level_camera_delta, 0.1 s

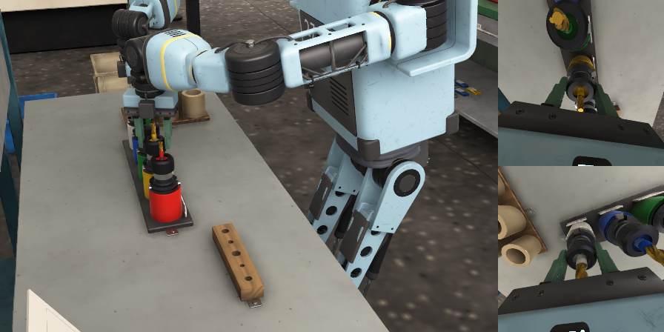R -293 588 1433, 0 100 0, 21 0 -98, 50. L -213 580 1178, 0 100 1, 99 0 -10, 50. Base. Camera 727, 0 48 88, 100 0 0

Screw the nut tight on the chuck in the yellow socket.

R496500499500539501491 L497501498500556501491 B500500500
